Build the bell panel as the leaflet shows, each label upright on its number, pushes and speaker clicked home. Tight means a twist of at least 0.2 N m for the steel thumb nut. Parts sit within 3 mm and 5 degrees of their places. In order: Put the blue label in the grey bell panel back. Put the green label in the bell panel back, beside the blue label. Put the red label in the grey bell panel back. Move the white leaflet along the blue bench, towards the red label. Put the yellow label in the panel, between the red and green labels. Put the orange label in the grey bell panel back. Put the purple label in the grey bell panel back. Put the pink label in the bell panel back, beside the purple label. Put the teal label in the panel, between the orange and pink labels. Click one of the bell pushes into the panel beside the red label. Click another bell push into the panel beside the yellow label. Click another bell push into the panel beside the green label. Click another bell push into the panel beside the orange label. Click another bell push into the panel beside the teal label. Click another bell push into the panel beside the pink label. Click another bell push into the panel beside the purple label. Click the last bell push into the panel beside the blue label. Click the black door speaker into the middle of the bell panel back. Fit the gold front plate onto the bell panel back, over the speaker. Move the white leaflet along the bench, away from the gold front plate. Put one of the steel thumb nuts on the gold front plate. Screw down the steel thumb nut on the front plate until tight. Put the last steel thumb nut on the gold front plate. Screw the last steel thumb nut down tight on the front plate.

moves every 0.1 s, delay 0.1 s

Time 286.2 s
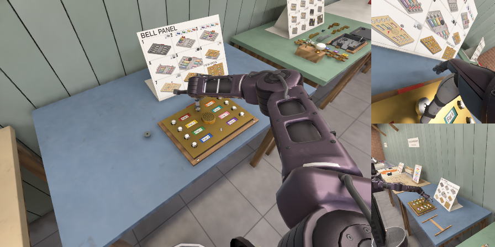C550 R515630395503599513525486596081t505484600i520589604m506589605r492534555l482533550e553562324

R528500492t505504502
R525499514t501501500
R492499521e479502504
R468499509e469501507
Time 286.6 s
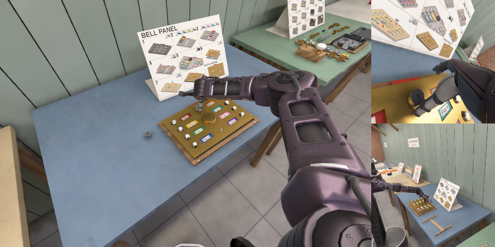C550 R521630394504599513526486596081t513489603i520589604m506589605r492534555l482533550e558562322

R475498484
R501499475t510508505
R528500492t504504502
R526499514t501501501
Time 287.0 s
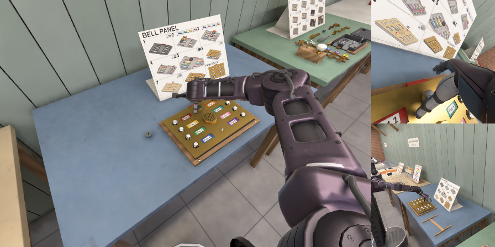C550 R517630390504599513525486596081t512490603i520589604m506589605r492534555l482533550e557561322

R492499522
R467499509e470502506
R474499483e493495502
R500499474t515506504e518493497
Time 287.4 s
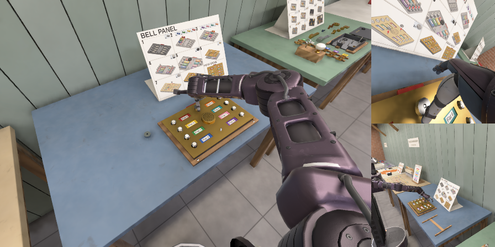C550 R515630395503599513525486596081t503484600i520589604m506589605r492534555l482533550e553562323

R528501492t507504502
R526499514t501501500
R493499522
R468499509
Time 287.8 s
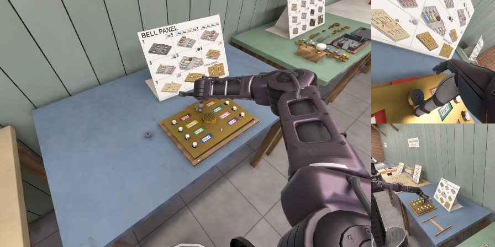C550 R521631394504599513525486596081t513489603i520589604m506589605r492534555l482533550e558561322

R475498484t505502501
R498498474t514503503e519493496
R524500492t513502502e523494495
R524500514t503501500
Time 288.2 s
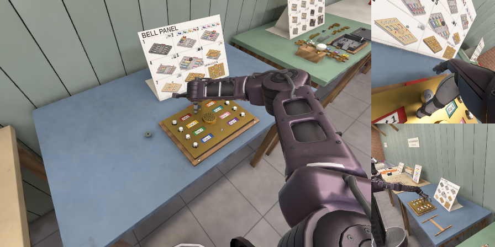C550 R517630390504599514525486596081t512490603i520589604m506589605r492534555l482533550e557561322

R493499522t501500500
R468499509
R475498484
R494498474t516502503
